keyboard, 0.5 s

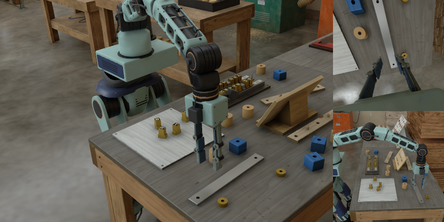R 71 616 871, 2 100 -5, 67 -5 -74, 45. Base. Camera 704, -3 47 88, 100 7 0

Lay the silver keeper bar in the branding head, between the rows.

> a14 f39 s32 e1
